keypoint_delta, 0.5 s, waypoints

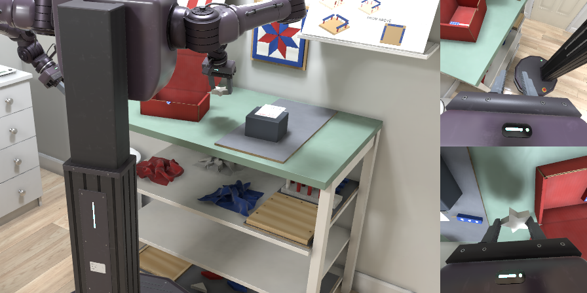R 29 610 1802, 14 93 35, -94 1 35, 56. L -478 620 1709, 73 67 -18, -24 0 -97, 32. Base. Camera 730, 2 42 91, 100 -4 0

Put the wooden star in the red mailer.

R379493527486499512500500494 L499501501 B500500500
